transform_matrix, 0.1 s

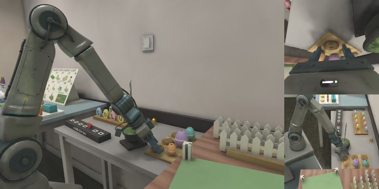R 360 -360 32, 20 -54 -82, 94 34 0, 70. Base. Camera -323 -451 381, 96 20 -19, 20 -98 -4
matrix: -0.278 0.940 0.200 0.360 0.766 0.342 -0.544 -0.360 -0.579 0.002 -0.815 0.032; gripper: 0.070
base: 0.000 0.000 0.000

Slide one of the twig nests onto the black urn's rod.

matrix: -0.277 0.940 0.200 0.361 0.766 0.341 -0.545 -0.361 -0.580 0.003 -0.814 0.029
